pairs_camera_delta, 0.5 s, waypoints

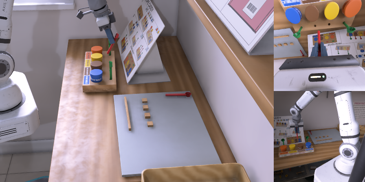R -106 -218 1475, 30 79 53, -6 -54 84, 8. Camera 1626, 1 -83 -55

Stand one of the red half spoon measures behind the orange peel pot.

position x=-17 y=-9 z=+35 rotation rx=+1.5 ry=+11.2 rz=-18.3 grip=-8
